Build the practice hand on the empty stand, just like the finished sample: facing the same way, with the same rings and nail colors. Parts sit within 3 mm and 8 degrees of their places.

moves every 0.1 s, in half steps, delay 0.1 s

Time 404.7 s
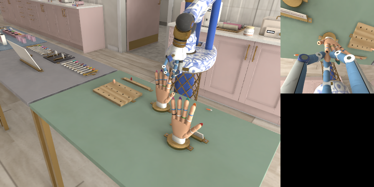C529 R541604479488599509449486585011t500486645i512509646m488505645e592514534

R498508501
R498506501t501513493i482486487m519494489
R500506500
R500506500
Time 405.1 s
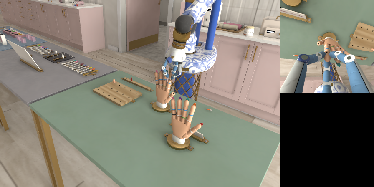C529 R541605479488599509448486584011t500486645i513506646m489507645e592514534

R498506501
R499506503500498500500i480491488m516490490
R499506503500496500500
R501506502500496500500
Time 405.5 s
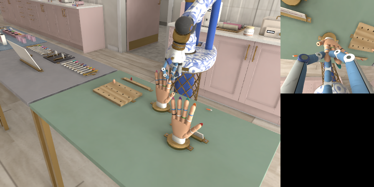C529 R541607479488599509447486583011t500486645i513506646m489507646e592514534

R498506501500496500500
R498506501
hold
hold
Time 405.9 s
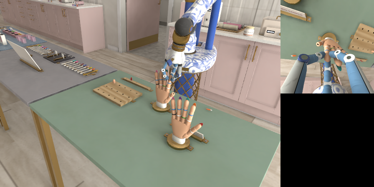C529 R540608479488599509446486583011t500486645i513507646m489507646e592515534

hold
R500500500500506500500
R502500499498510501500
hold
Rt501510495i484493491m512492492
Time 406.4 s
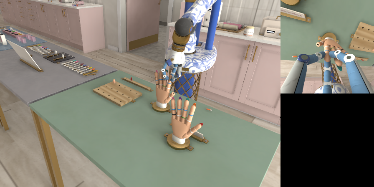C529 R541608479488599509449486585011t500486645i513507646m489507646e593515533

Rt500504499i494497498m504497498
Rt500499500i501500500m500501500
Rt500499500i502500500m500501500
Rt500498499m499501499
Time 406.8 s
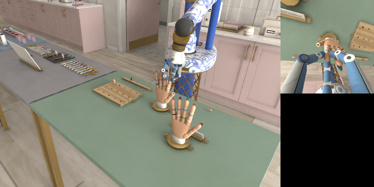C529 R541608479488599509449486585015t500484646i514508646m487508646e593515533

Rt500498499i502501499m498501499
Rt500498500
hold
R500498500t500498501i501501501m497501501
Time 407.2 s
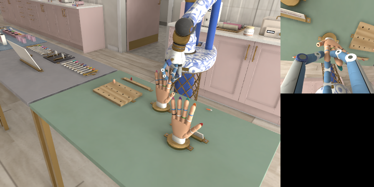C529 R541608479488599509449486585019t500482646i516508645m486509645e593515533

R500490500i501501501
R502478499t500498501i501501501
R505464497i501501500
R508454495500498500500m499500500
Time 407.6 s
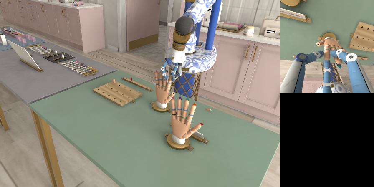C529 R541603479488599509449486585023t500480647i517509646m483510646e593513535

R511462495502488499500t500499500
R515478498502476499500
R521494499502464499500
R524504501502454499500
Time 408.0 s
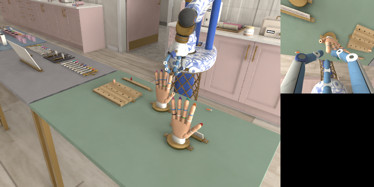C529 R544598478487599508439486578024t500480647i518510646m483510646e593510538

R527510502501448497500t500501500
R528516503501444497500
R528520503502442496500
R528522503502442496500
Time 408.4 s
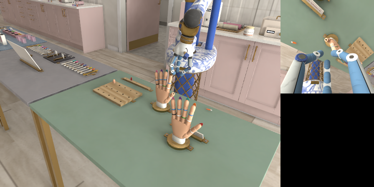C529 R550601479486599503413487547024t500480647i518510646m483510646e593507542

R527522504501444497500
R527524504501444497500
R527526504501444497500
R527526504502444496500
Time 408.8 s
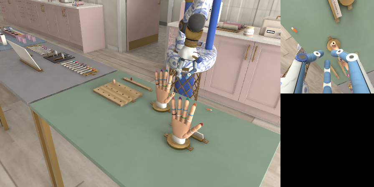C529 R556606479488599498401488505024t500480647i518510646m483510646e592504544

R527524504502442496500e493496504
R527526504501442497500
R528526503500444496500
R525526503501444494500
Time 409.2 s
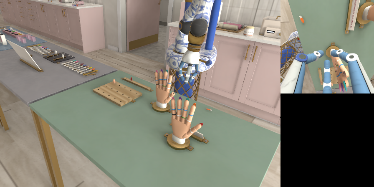C529 R563613480492599494410490458024t500480647i518510646m483510646e589503545

R525526503502442496500
R527526502501442497500
R528524503501444497500
R527524504502444499500
